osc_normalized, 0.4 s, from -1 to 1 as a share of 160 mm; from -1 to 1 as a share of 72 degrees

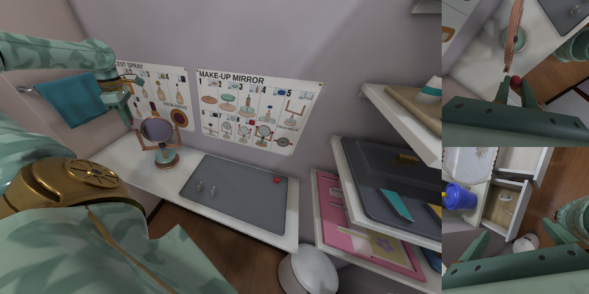R 261 -271 953, -4 -54 -84, -75 57 -33, 110. L 236 649 1164, 0 -1 -100, -60 -80 0, 23. Base. Head 42 41. Camera 105 56 1456, 56 51 -65, 67 -74 0

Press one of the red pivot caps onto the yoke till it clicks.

[0.000, 0.000, 0.000, 0.000, 0.000, 0.000, -1.00, 0.110, 0.153, -0.147, -0.004, -0.003, -0.002, 0.73, 0.000, 0.000, 0.000, 0.000, 0.000]
